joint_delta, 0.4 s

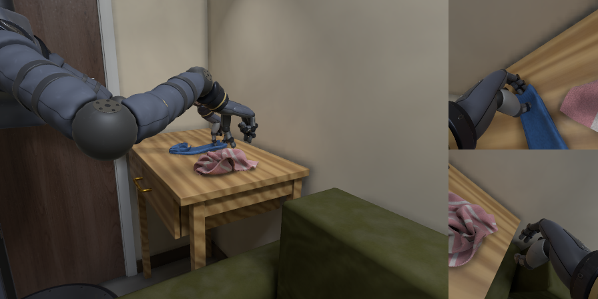R joints 50 52 -51 108 38 -63 42, 608 -237 933, 21 3 -98, 97 14 21, 35, tips 15 22 124, 24 72 125, 6 71 125, -10 40 66, -21 39 60. L joints 51 7 -31 57 9 -73 36, 718 156 816, -6 -1 -100, -97 -23 6, 26, tips 15 -27 125, 24 -72 126, 7 -64 125, -10 -40 66, -21 -39 60. Torso joints 672. Base. Camera 218 -963 1144, 41 87 -28, 91 -42 0

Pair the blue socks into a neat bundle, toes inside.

R501498500497501500499501t500500500i500499500m500499500r500500499l500500500 L490502499511500491502484t501492500i500510500m500508500l500500499 B500500500
